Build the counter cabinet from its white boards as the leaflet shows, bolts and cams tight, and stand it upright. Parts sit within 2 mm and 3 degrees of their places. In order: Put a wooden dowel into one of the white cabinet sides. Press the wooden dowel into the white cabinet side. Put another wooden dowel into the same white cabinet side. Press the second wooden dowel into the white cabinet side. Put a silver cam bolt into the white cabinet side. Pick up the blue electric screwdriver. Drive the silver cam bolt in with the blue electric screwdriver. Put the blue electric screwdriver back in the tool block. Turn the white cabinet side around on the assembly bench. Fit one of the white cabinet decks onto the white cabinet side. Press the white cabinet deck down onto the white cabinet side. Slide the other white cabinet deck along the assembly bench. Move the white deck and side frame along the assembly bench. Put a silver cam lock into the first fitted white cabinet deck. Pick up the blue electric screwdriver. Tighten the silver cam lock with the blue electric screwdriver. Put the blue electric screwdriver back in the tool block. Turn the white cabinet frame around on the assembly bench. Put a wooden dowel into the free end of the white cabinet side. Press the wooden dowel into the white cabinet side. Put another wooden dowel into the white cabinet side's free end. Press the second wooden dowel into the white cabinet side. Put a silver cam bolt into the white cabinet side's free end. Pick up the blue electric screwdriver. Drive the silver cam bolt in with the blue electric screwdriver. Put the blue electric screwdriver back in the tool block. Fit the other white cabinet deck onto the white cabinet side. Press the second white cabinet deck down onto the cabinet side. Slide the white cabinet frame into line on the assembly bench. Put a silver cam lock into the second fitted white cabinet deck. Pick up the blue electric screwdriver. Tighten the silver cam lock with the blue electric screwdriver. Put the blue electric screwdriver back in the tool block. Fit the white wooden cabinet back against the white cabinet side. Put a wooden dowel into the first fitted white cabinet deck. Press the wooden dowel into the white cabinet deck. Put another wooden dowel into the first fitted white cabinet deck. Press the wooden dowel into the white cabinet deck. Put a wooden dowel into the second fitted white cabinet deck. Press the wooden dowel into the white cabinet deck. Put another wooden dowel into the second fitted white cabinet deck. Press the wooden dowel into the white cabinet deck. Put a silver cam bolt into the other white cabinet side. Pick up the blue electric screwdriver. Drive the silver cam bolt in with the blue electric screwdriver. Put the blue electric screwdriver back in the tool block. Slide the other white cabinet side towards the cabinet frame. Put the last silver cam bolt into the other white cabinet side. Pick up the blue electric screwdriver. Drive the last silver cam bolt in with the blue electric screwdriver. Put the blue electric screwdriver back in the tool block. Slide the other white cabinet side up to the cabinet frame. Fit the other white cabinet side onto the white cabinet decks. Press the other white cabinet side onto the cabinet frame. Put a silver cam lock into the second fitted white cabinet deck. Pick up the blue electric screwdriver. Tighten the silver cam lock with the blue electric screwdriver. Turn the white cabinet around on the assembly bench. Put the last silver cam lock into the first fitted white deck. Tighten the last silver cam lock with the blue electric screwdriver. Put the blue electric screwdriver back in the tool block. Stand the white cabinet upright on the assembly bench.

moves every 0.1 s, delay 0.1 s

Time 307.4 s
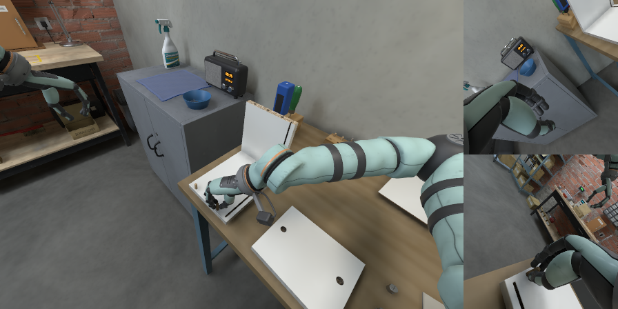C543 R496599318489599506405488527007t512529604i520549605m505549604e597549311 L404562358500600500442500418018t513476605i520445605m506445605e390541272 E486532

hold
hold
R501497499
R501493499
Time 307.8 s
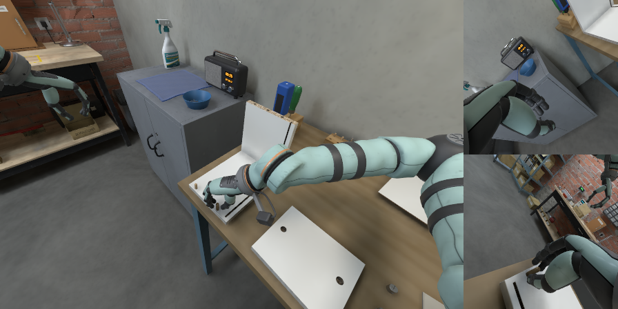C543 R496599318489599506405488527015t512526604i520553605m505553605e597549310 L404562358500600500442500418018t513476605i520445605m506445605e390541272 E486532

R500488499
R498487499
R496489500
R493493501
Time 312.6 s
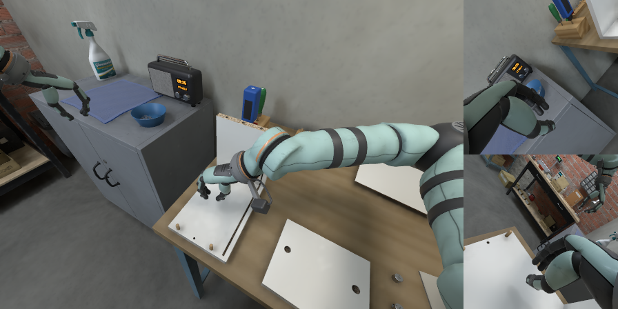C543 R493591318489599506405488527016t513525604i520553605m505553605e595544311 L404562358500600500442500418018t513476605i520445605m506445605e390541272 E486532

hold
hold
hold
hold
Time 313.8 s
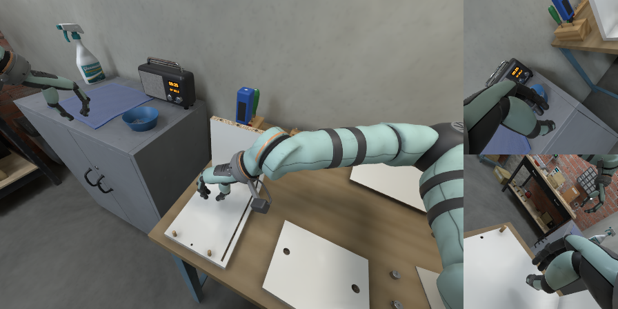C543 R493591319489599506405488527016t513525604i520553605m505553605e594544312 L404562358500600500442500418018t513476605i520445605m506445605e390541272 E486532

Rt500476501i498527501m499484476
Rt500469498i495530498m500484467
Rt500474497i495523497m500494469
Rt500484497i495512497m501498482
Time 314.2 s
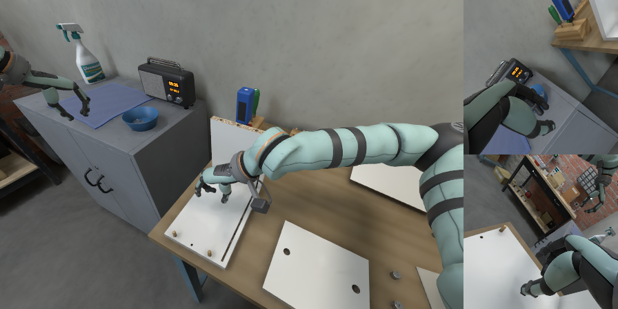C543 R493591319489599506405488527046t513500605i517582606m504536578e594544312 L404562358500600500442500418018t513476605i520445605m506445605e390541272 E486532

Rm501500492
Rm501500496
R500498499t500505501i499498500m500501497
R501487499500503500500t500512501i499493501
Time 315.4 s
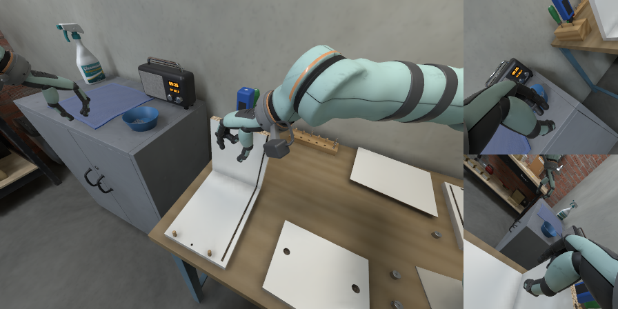C543 R507555327491599507430489570016t513520605i513561605m505537563e603521300 L404562358500600500442500418018t513476605i520445605m506445605e390541272 E486532

R543470525498529500500t500498500i500499500
R544477526499530500500t500501500i500499500
R545482526499530500500t501515496i502485496m500500499
R546486527499529499500t500500501i499500500m500500501
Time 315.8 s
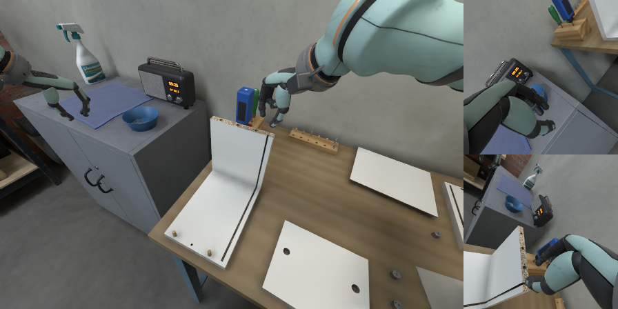C543 R526544338493599508467490594012t513522604i513556605m505537562e608517292 L404562358500600500442500418018t513476605i520445605m506445605e390541272 E486532

R546490528498529499500t500504499i500496499m500500501
R546495528499530500500t499494502i498506502
R547500528499530500500i499503501
R547504528498530499500
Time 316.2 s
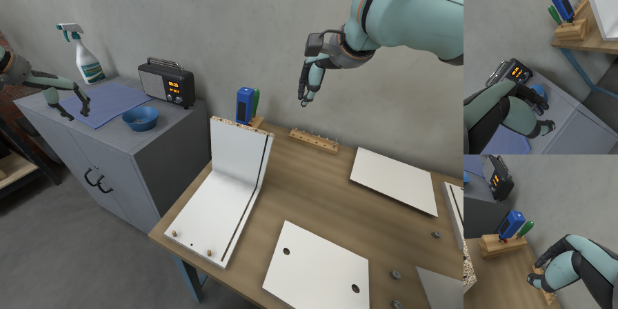C543 R546540350496600507510493599006t513526604i513552605m505537563e610517290 L404562358500600500442500418018t513476605i520445605m506445605e390541272 E486532

R547507528498530499500t500499500
R546511527499530499500
R546516527499530499500
R545521527498530499500
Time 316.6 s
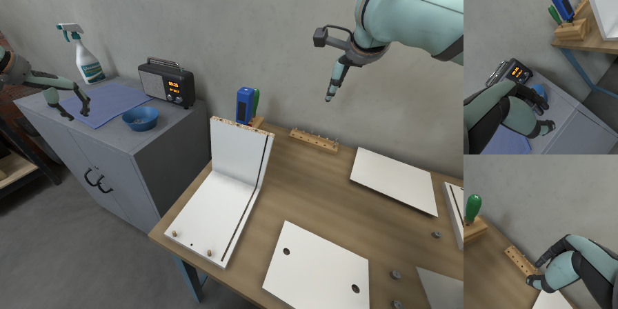C543 R566544363498600505553497585009t513524605i513554605m505537563e610518291 L404562358500600500442500418018t513476605i520445605m506445605e390541272 E486532

R544526526498529499500e490504513
R542532525499529499500
R540538523499529499500
R536544520499528499500
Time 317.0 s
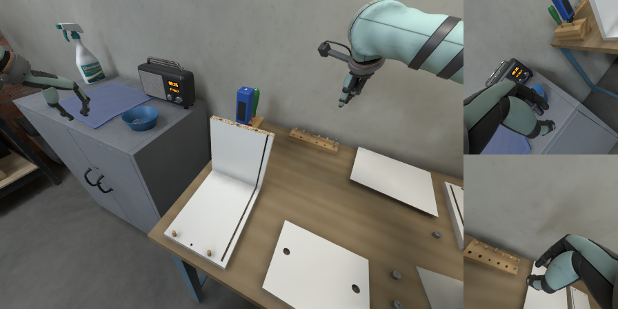C543 R585556374499600502584499554009t513524604i513554605m505537563e606520297 L404562358500600500442500418018t513476605i520445605m506445605e390541272 E486532

R531549518499526499500
R525553514499523499500
R518556510499520499500
R511550505500515499500
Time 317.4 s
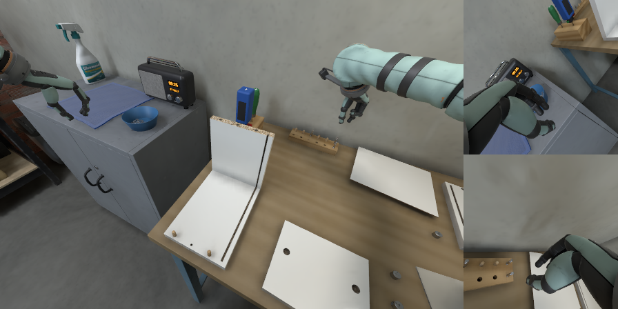C543 R597578381500600500598500520009t513524604i513554605m505537563e599529306 L404562358500600500442500418018t513476605i520445605m506445605e390541271 E486532

R506539501500510499500
R502523499500505500500
hold
hold
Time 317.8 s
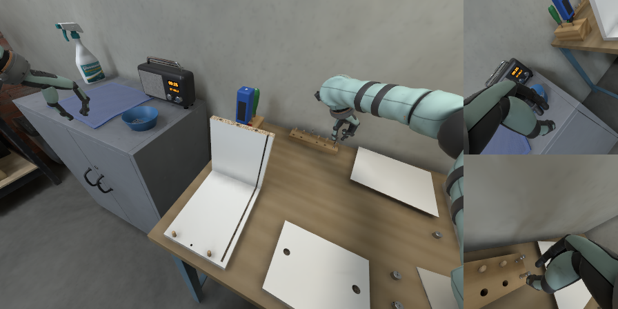C543 R600592382500600500600500506009t513524604i513554605m505537563e596534309 L404562358500600500442500418018t513476605i520445605m506445605e390541271 E486532

hold
hold
R500499499
R500501499
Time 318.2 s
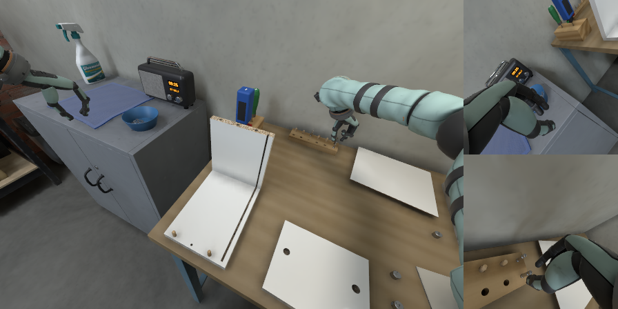C543 R600592382500600500600500507009t513524604i513554605m505537563e596534309 L404562358500600500442500418018t513476605i520445605m506445605e390541271 E486532

R500507498
R500512498501500501500
R500512498
R499508498
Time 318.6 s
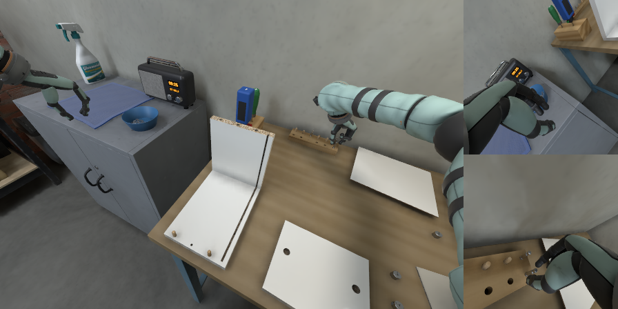C543 R600597382499600501600501507009t513524604i513554605m505537563e597536309 L404562358500600500442500418018t513476605i520445605m506445605e390541271 E486532

hold
hold
R500498499
hold
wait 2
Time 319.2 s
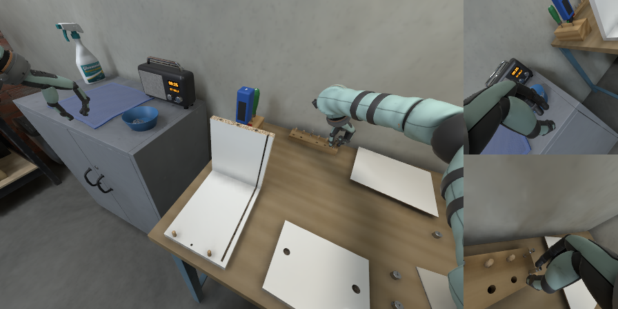C543 R600598382499600501600501507009t513524604i513554605m505537563e597537309 L404562358500600500442500418018t513476605i520445605m506445605e390541271 E486532

hold
R500498497
hold
R499498498
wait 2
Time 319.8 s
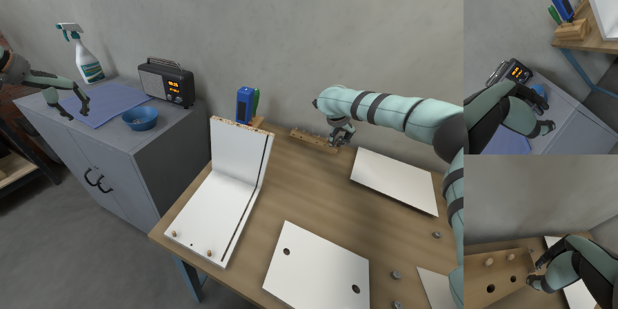C543 R599598382499600501600501507009t513524604i513554605m505537563e597537309 L404562358500600500442500418018t513476605i520445605m506445605e390541271 E486532

Rt500502500i500499500
R500498499t500505500i500495500
hold
R500498499t500505500i501495500
Rt500503499i500497499m500500499
Rt500501500i500499500
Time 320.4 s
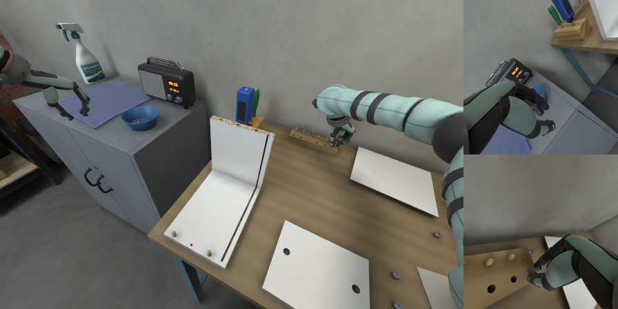C543 R599598382499600501600501507001t513529604i513549605m505537563e597537309 L404562358500600500442500418018t513476605i520445605m506445605e390541271 E486532

Rt500501500i500498500
Rt500504499i500496499m500500498
Ri501496499m500500497
Ri501496499
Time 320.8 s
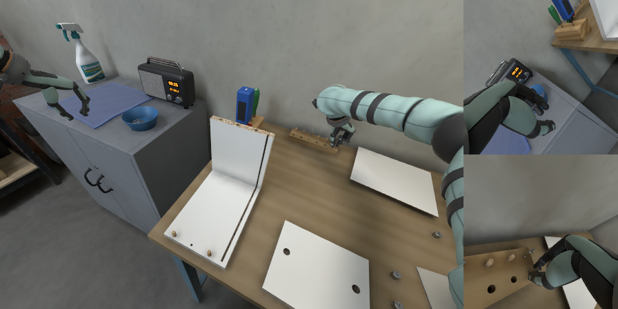C543 R599598382499600501600501507000t513531604i513547605m505537561e597537309 L404562358500600500442500418018t513476605i520445605m506445605e390541271 E486532

Rm500500497
hold
R499496499m500500498
R499495499
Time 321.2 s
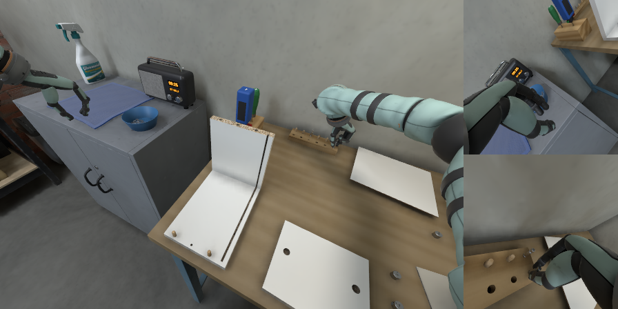C543 R600598382499600501600501507000t513531604i514547605m505537558e597537309 L404562358500600500442500418018t513476605i520445605m506445605e390541271 E486532

R500495498
R500496498
hold
hold
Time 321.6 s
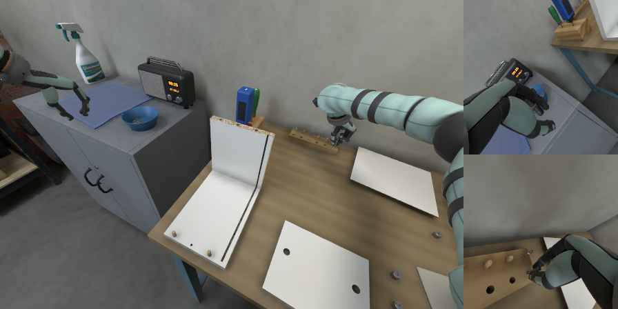C543 R599597382499600501600501507000t513531604i514547605m505537557e597536309 L404562358500600500442500418018t513476605i520445605m506445605e390541271 E486532

R500494498
R500489498
R500483498
R499475498500498500500
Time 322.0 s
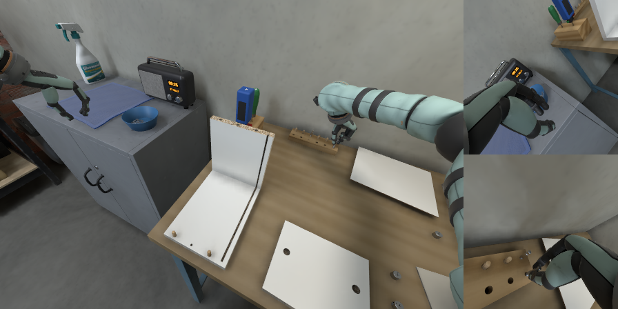C543 R599594382499600501600501507000t513531604i514547605m505537557e597535308 L404562358500600500442500418018t513476605i520445605m506445605e390541271 E486532

R498459497500494500500
R496445495500489500500t501504499m500500499
R493439492500486500500
R489439489500483500500
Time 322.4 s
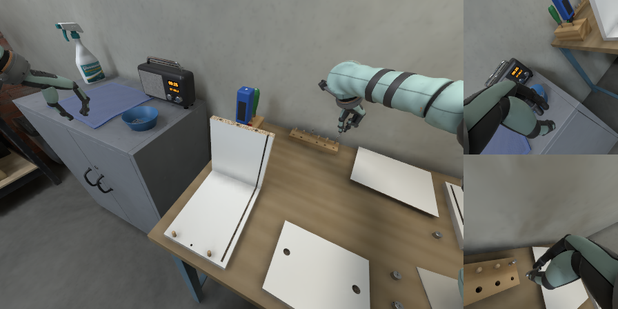C543 R598576381499600501598501519000t513531604i514547605m505537557e601526303 L404562358500600500442500418018t513476605i520445605m506445605e390541271 E486532

R483442485500480500500
R477446482500477500500e508480484
R472450478500474500500
R468454474500472500500
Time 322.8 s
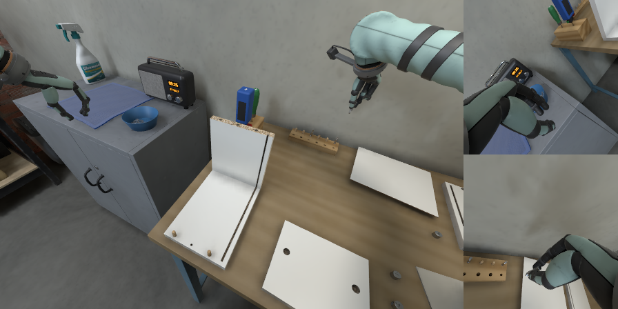C543 R590552375499600501587501549000t513531604i514547605m505537556e606518295 L404562358500600500442500418018t513476605i520445605m506445605e390541271 E486532

R465461472499471500500
R463467471499471500500
R461473470500471500500
R460478470500471501500
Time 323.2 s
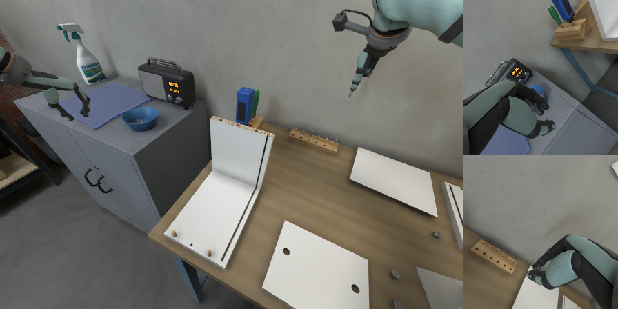C543 R575536363500600501558500581000t513531604i514547605m505537556e610515289 L404562358500600500442500418018t513476605i520445605m506445605e390541272 E486532

R458483469499470501500
R458486468499470501500
R458489468499470501500
R457493468499470500500
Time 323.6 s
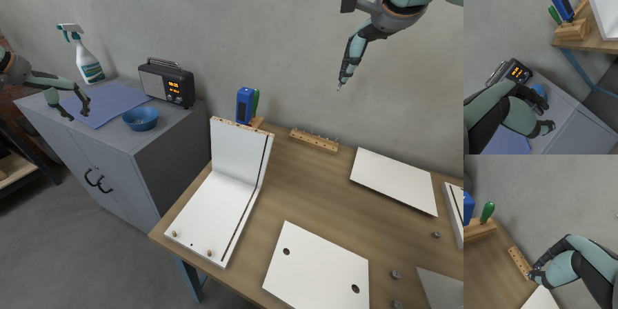C543 R557529350499600501517499599000t513531604i514547605m505537556e611514287 L404562358500600500442500418018t513476605i520445605m506445605e390541272 E486532

R456496468499470500500
R456499468499471501500
R457502468499471502500
R457504467499470501500
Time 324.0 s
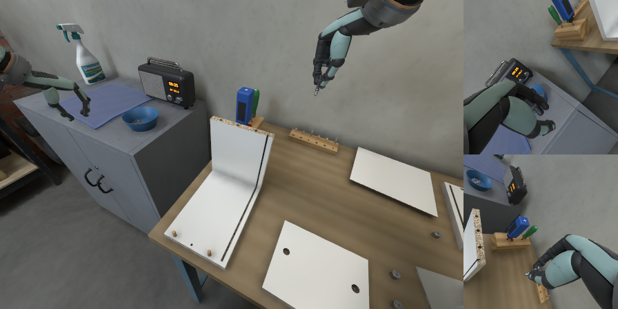C543 R538528336500600501473499596000t513531604i514547605m505537556e609513289 L404562358500600500442500418018t513476605i520445605m506445605e390541272 E486532

R457508467499470501500
R457511468499470501500
R457515469499470501500e485503517
R458518469499470501500
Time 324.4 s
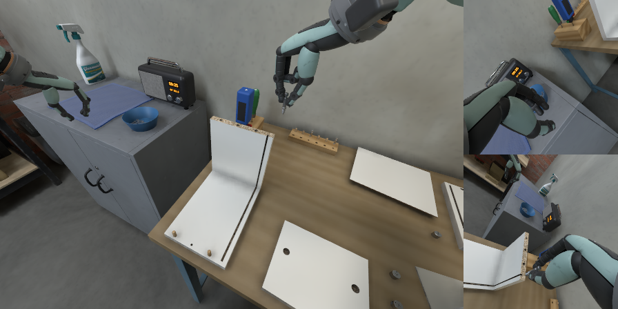C543 R520532323500600501434500575000t513531604i514547605m505537556e604513295 L404562358500600500442500418018t513476605i520445605m506445605e390541272 E486532

R459522469499470501500
R460527470499470501500
R461533471499470501500
R463539472498470501500
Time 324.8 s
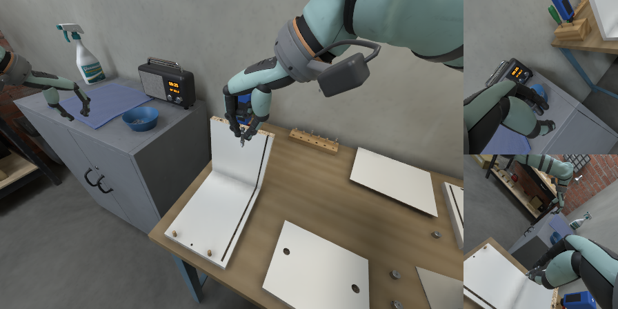C543 R502543310501600501408500538000t513532604i514547605m505537556e594518305 L404562358500600500442500418018t513476605i520445605m506445605e390541272 E486532

R467544475498472501500
R471548477499474501500
R476553480499477501500
R481556484499479500500
